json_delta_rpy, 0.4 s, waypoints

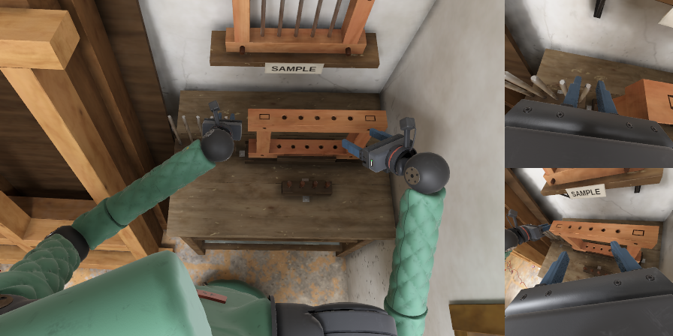R 549 -391 421, 66 44 -61, 45 -88 -15, 78. L 697 -29 250, 76 -4 -65, -5 -100 0, 29. Base. Camera 141 -118 1271, 35 0 -94, 2 -100 0

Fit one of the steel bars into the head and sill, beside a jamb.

{"right": {"position": {"x": 0.2, "y": 0.8, "z": 0.4}, "rotation": {"roll": -0.2, "pitch": 0.5, "yaw": 0.3}}, "left": {"position": {"x": -1.0, "y": 1.0, "z": 1.6}, "rotation": {"roll": 0.0, "pitch": 0.1, "yaw": 0.0}}, "base": {"forward": -0.2, "left": -0.1, "turn_left": 0.0}}
